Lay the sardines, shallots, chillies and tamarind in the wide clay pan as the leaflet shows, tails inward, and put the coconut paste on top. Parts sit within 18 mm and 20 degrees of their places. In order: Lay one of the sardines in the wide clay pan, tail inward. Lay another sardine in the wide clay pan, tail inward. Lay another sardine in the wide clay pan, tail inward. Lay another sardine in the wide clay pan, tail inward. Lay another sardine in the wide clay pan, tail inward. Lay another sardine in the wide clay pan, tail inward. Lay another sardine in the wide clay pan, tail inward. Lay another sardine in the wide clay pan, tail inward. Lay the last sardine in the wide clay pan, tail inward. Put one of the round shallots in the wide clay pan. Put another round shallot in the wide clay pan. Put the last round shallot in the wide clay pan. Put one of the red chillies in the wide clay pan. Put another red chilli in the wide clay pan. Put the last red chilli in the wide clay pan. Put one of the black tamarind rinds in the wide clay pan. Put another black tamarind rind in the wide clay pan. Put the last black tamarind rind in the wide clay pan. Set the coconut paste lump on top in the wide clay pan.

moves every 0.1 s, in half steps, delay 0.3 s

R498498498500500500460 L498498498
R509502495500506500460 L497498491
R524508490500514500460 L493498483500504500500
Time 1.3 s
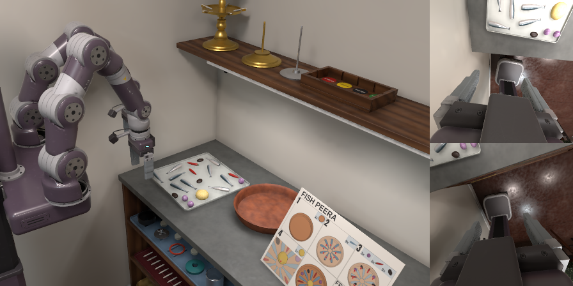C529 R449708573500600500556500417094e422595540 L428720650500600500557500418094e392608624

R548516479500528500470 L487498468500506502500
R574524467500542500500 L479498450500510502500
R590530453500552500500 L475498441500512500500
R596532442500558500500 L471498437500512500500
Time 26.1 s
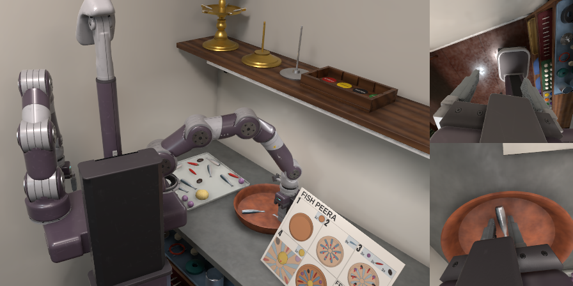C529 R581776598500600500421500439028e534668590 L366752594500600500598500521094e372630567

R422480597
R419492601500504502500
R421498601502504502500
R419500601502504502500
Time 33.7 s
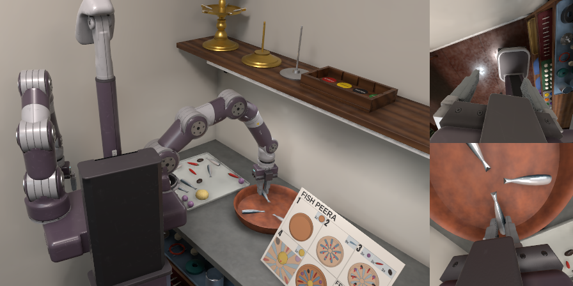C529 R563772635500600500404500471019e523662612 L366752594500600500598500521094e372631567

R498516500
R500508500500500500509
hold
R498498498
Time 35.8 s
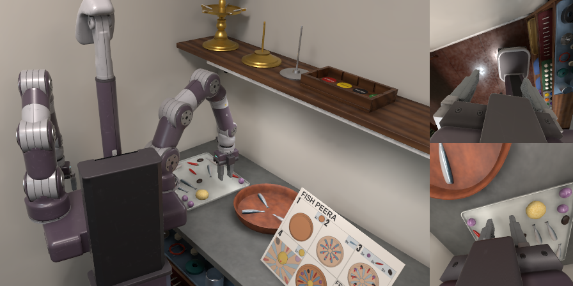C529 R520763650501600500416501446035e497646622 L366752595500600500598500521094e372630567

R396518532502482502500
R415526525502488502500
R445528516500492502500
R472526508
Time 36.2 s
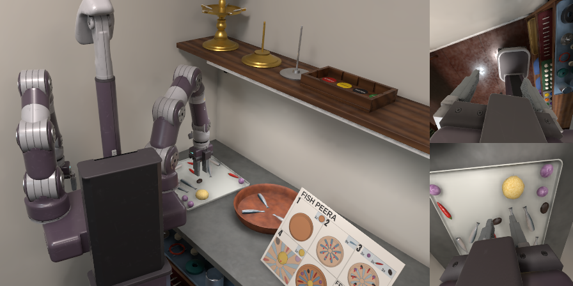C529 R494764658501600500426501433035e482645628 L366752595500600500598500521094e372630567

R490518500
hold
hold
hold
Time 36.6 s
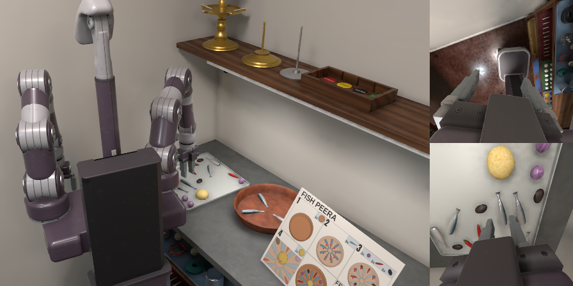C529 R482770663501600500431500428035e475649634 L366752595500600500598500521094e372630567

hold
R498510498
R498522498502500502500
R496530499
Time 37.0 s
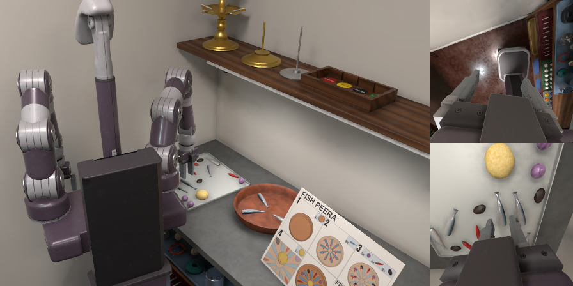C529 R481771662501600500431500428035e475650634 L366752595500600500598500521094e372630567

R496532499500502500500
R498530498
R499524496
R500516498502500500500
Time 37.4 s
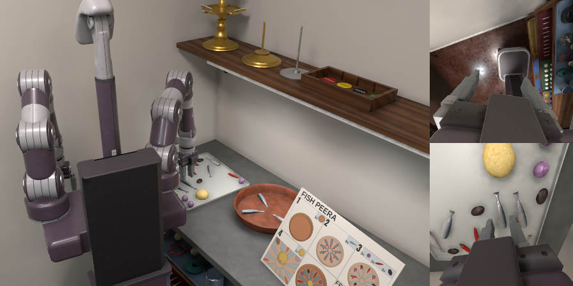C529 R481775663499600500431500428035e476653637 L366752595500600500598500521094e372630567

R500508498
hold
R498498498
R498498498500500500482
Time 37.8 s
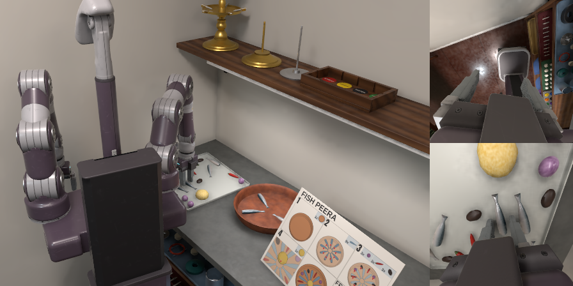C529 R481781663500600500430500428035e476658639 L366752595500600500598500521094e372630567

hold
hold
hold
hold
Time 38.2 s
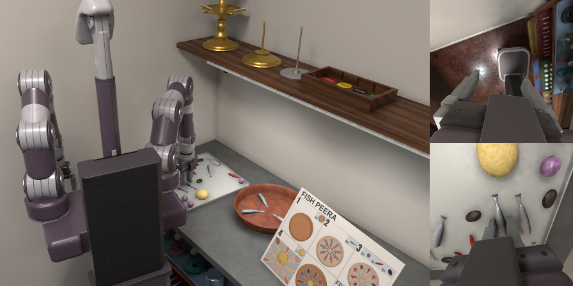C529 R481781663500600500430500428020e476658640 L366752595500600500598500521094e372630567

hold
hold
hold
R501498496
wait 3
R500478498
R503458496
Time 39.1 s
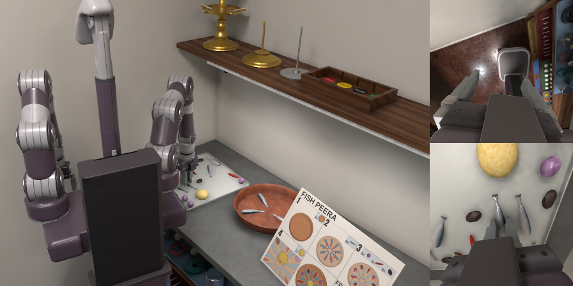C529 R481781662500600500430500428019e476658640 L366752595500600500598500521094e372630567

R520434487
R540422476500498500500
R571432462500494500500
R595454450500492500500
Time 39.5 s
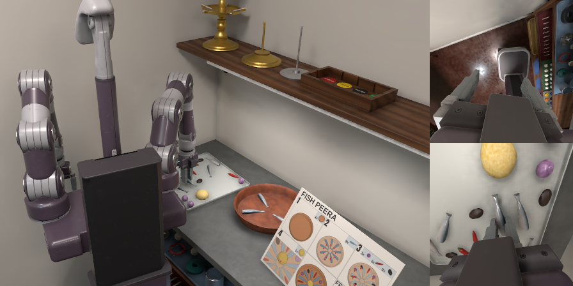C529 R482776662500600500430500428019e476655638 L366752595500600500598500521094e372630567

R608478442498492500500
R613492441498492498500
R613498441498492498500
R613498441500492498500
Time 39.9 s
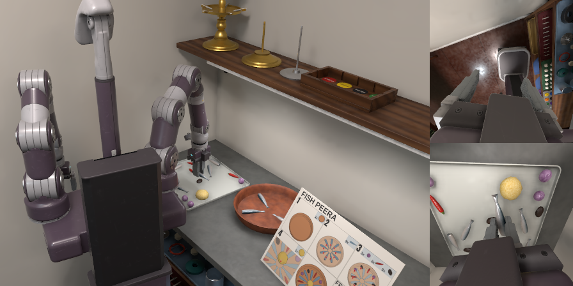C529 R497764654499600501433500426019e483644627 L366752594500600500598500521094e372631567

R613500441500490498500
R613500441498490498500
R611502440498492498500
R606506444498494498500
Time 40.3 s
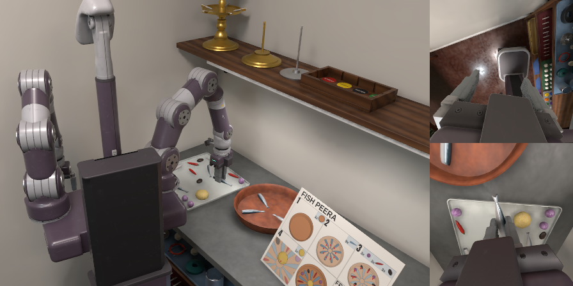C529 R521763642499600501438500422019e497644618 L366752595500600500598500521094e372631567

R591514451498494498500
R573520461
R546524475500498498500
R525522486
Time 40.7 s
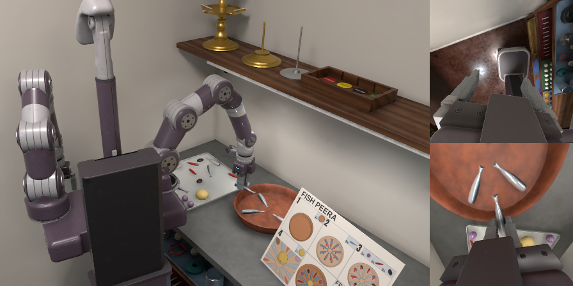C529 R543764631499600500442500418019e510648611 L366752594500600500598500521094e372630567

R509514493
hold
hold
hold
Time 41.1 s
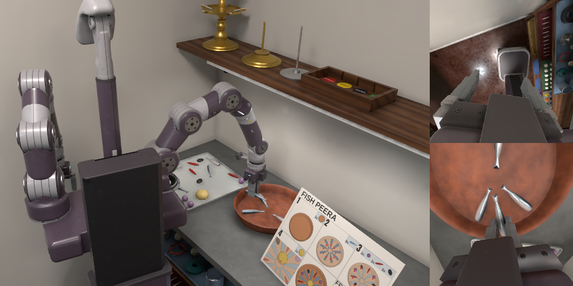C529 R552769626500600501443500418019e518653608 L366752594500600500598500521094e372630567

hold
hold
hold
R498498502
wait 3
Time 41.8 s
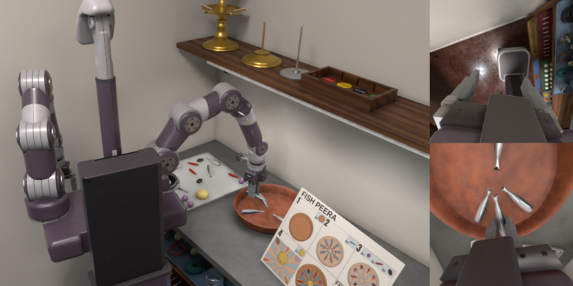C529 R552769626500600500443500418019e518654608 L366752594500600500598500521094e372630567

R500512498500498500500
R501524496
R501534496
R498534498500498500500
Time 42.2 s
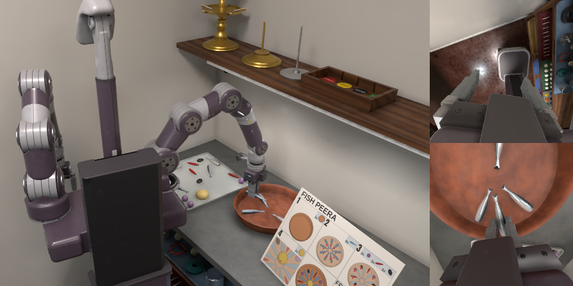C529 R552769627500600500443500418019e518654608 L366752594500600500598500521094e372630567

R498532498
R498524500
R498516498
R498508498500500500509
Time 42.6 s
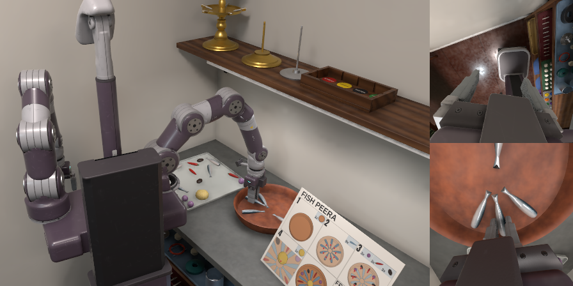C529 R552777626500600500445500417019e521659609 L366752594500600500598500521094e372630567

hold
hold
hold
hold
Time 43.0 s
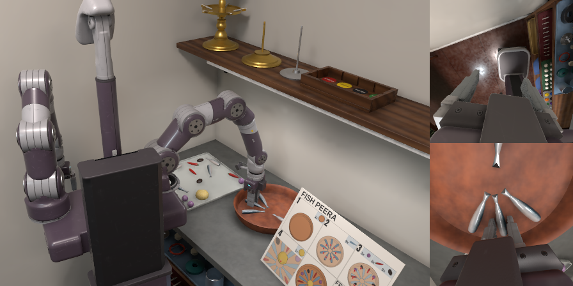C529 R552780626499600500445500417028e522662610 L366752594500600500598500521094e372630567

hold
R498478500500500498500
R494456501
R470432509
R442424519500502500507
R410438530
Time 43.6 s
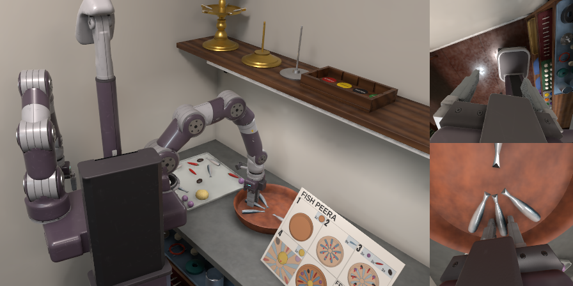C529 R552779626500600500445500417028e521661610 L366752594500600500598500521094e372631567

R387462537
R374484541498502502500
R372494543
R372498543500502502500
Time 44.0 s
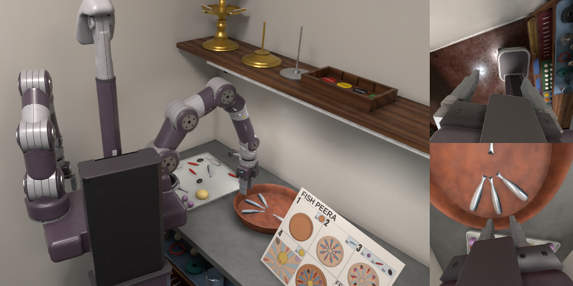C529 R542765630501600500444501417035e511648610 L366752594500600500598500521094e372630567

R372498543502502502500
R372500543502502502500
R372502543
R372504543500502502500e425498541 Le500500498
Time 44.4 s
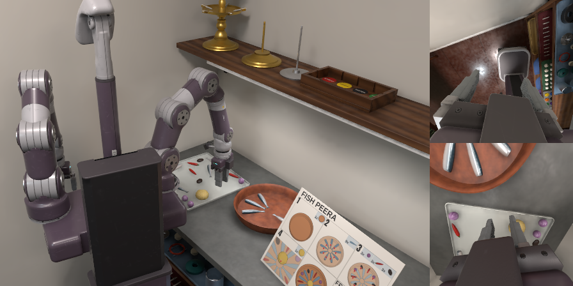C529 R516763639501600499443500418035e496643617 L366752595500600500598500521094e372630567

R378508540
R395518534502502502500
R415526527
R445528518
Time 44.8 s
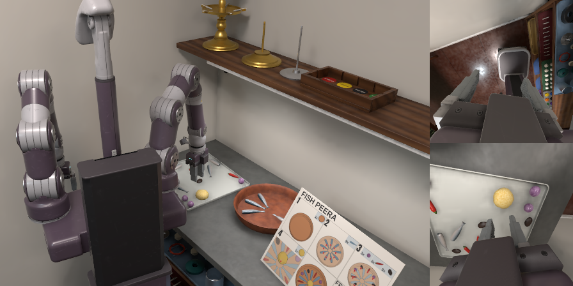C529 R490764648502600499442500418035e480642624 L366752595500600500598500521094e372631567

R472526508
R490518500
R496506497
hold
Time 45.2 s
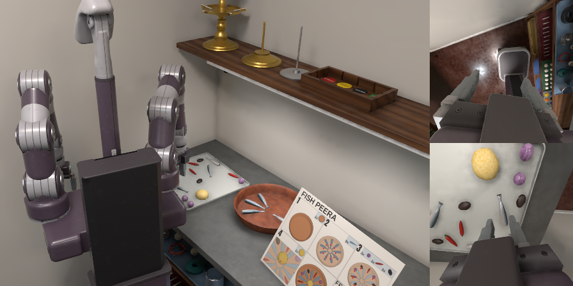C529 R473769655501600500442500419035e469646631 L366752595500600500598500521094e372631567

hold
hold
hold
hold
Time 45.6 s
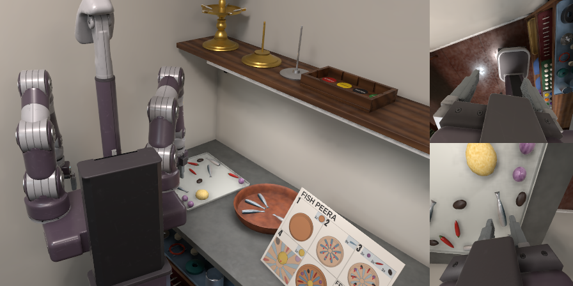C529 R471771655501600500442500419035e469648633 L366752595500600500598500521094e372631567

hold
R501498496
hold
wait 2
R498510498
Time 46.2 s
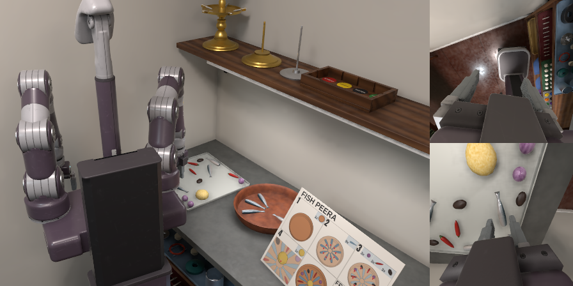C529 R471771655500600500442500419035e469648633 L366752595500600500598500521094e372631567

R498522498
R498532498500502500500
R498532500
R498530498
R498522498
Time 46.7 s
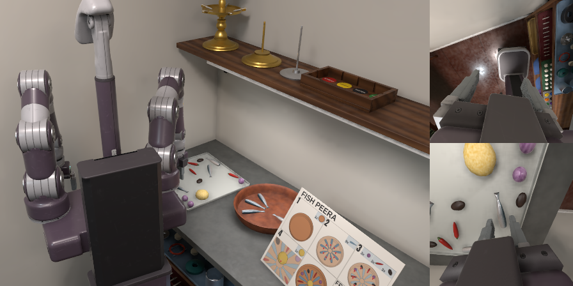C529 R471773655500600500442500419035e469649634 L366752595500600500598500521094e372631567

R500514498
R500508498
hold
hold
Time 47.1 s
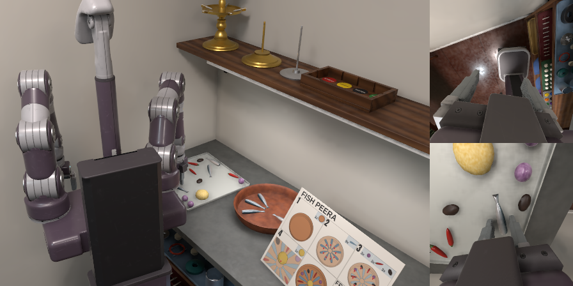C529 R471780655500600500441500419035e469655638 L366752595500600500598500521094e372631567

R500498498500500500482
hold
hold
hold
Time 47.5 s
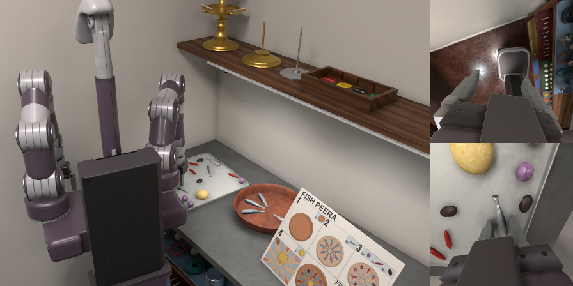C529 R471781655500600500441500419035e469656638 L366752595500600500598500521094e372631567

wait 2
R499478496
R503454494502498500500
R523430483502490500500
R546420467500482502500
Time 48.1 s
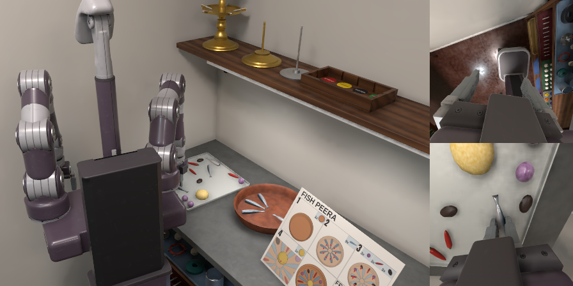C529 R471781655500600500441500419019e469656638 L366752595500600500598500521094e372631567

R575434447500468502500
R597458434500456500500
R609482426498446498500
R611494424498442498500
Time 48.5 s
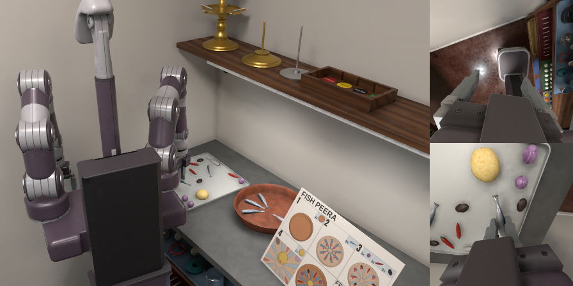C529 R476769652500600501446500416019e472645630 L366752595500600500598500521094e372631567

R611500424498436500500
R611500424498432498500
R613500423500432498500
R613500423500432498500
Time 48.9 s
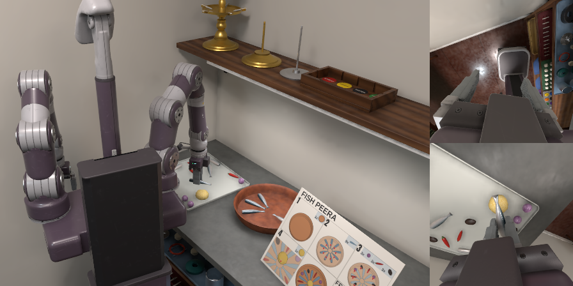C529 R497763638499600501479501402019e486640618 L366752594500600500598500521094e372631567

R611500422498434498500
R611500422498436498500
R611504424498442498500
R606508428498450498500
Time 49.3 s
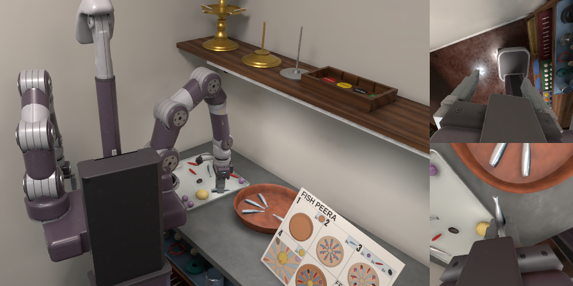C529 R520763623499600502527502404019e501641607 L366752594500600500598500521094e372631567

R593514436499460496500
R575520447499470496500
R548524465498482498500
R525524482
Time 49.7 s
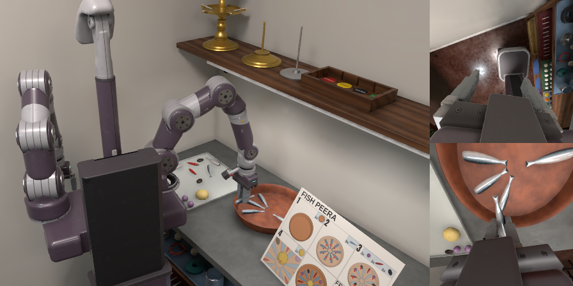C529 R543764608499600501563502422019e514645596 L366752594500600500598500521094e372631567

R509514491
R503504496
hold
hold
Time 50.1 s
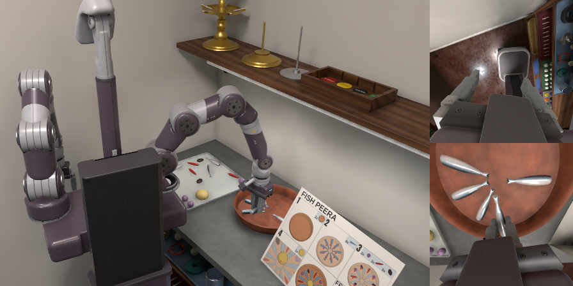C529 R554769600499600501574501432019e521651592 L366752594500600500598500521094e372631567

hold
hold
hold
R498498502
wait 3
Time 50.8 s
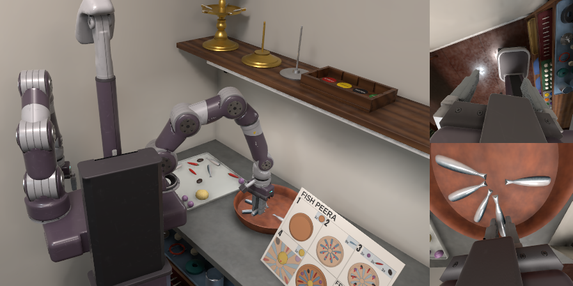C529 R555770600500600500574500432019e522651592 L366752594500600500598500521094e372631567

R498512498
R498524498
R499532496500498500500
R499534496
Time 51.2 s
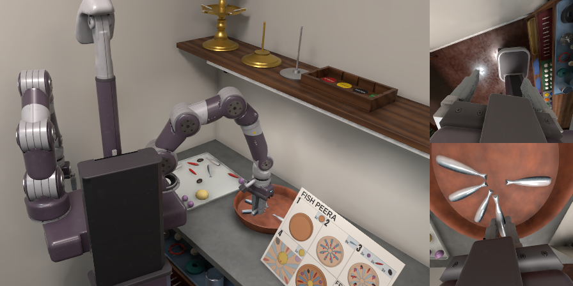C529 R555770600500600500574500432019e522651592 L366752594500600500598500521094e372631567

R498532498
R498524500
R498516500
R498508500500500498509
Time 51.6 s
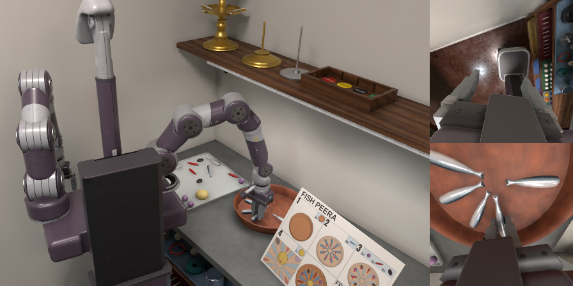C529 R555777599499600500574501433019e525656592 L366752594500600500598500521094e372631567

hold
hold
hold
hold
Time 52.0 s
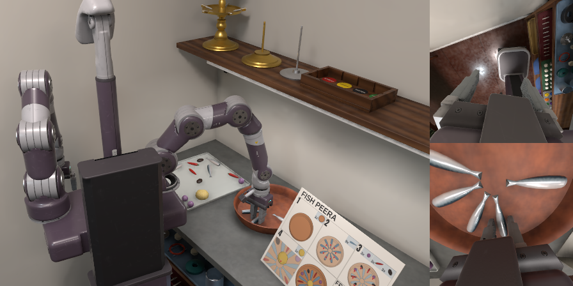C529 R555780599500600500574500433028e526659593 L366752594500600500598500521094e372631567

hold
R498478500
R495456503498500500500
R478432521
R457422544500500500507
R435436569
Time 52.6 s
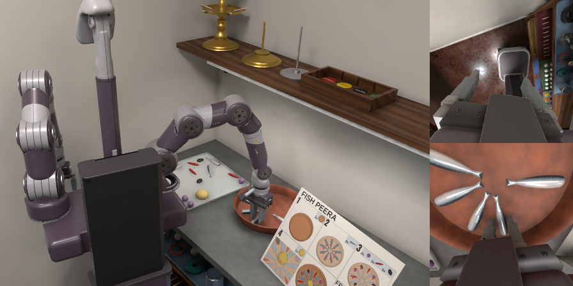C529 R555778600500600500574500433028e526658592 L366752594500600500598500521094e372631567

R418462586500498502500
R408484595
R408494599
R406498599502498502500
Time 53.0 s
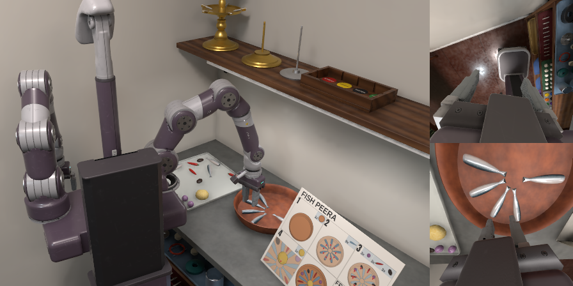C529 R545764610501600500574499433035e515647597 L366752594500600500598500521094e372631567

R406500597
R404500596502498502500
R406500599502498500500
R406498599502498500500
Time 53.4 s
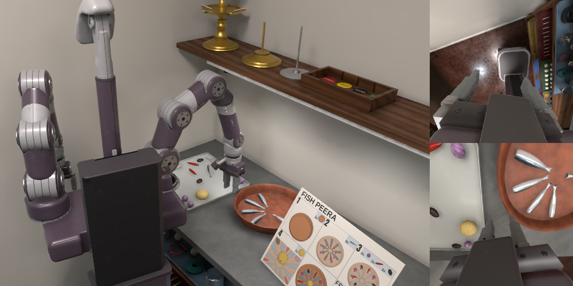C529 R526763630500600499575499434035e504643610 L366752595500600500598500521094e372631567

R406498599502498502500
R406498599502498502500
R406500597502498502500
R406500599502498502500
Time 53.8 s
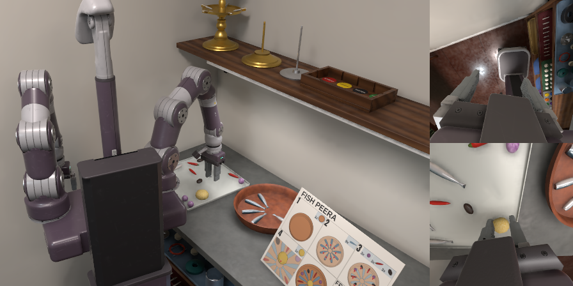C529 R507763651501600499576498435035e492644622 L366752595500600500598500521094e372631567

R406500599502498502500
R406504597
R410508593502498502500
R423518579
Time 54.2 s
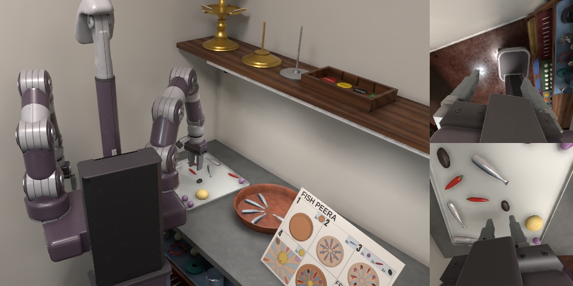C529 R488764671501600498577498436035e479648633 L366752595500600500598500521094e372631567

R437524563
R459528540
R478528521
R491518505
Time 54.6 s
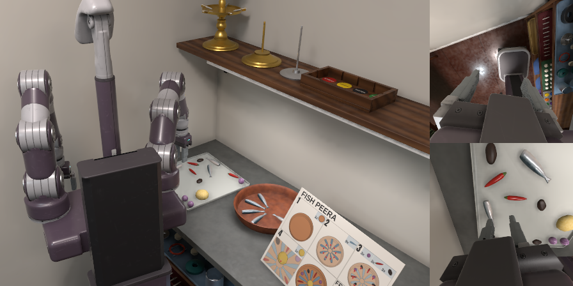C529 R471766689501600498578498437035e469656642 L366752595500600500598500521094e372631567

hold
hold
hold
hold
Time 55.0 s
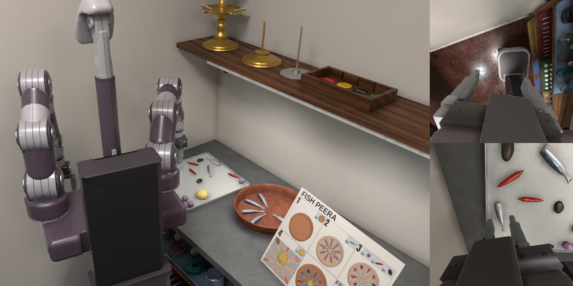C529 R467771693500600499578499437035e466663646 L366752595500600500598500521094e372631567

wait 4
R498508498502498498500
R496520497
R496530497502500500500
R498532498
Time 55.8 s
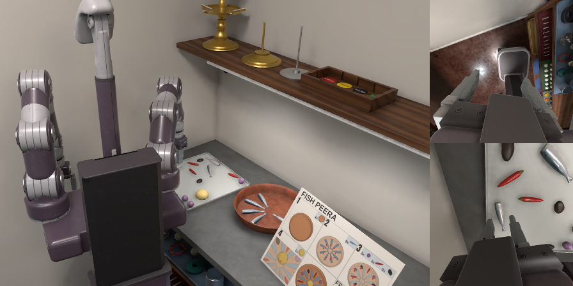C529 R467771693500600499578500437035e466663646 L366752595500600500598500521094e372631567

R498530498
R498524498
R498514498
R500506498
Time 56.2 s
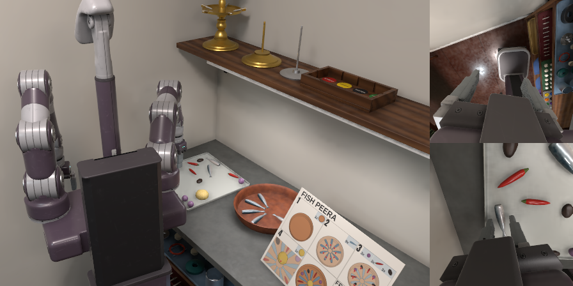C529 R467778693500600500578500437035e465666648 L366752595500600500598500521094e372631567

hold
hold
R500498498500500500482
hold
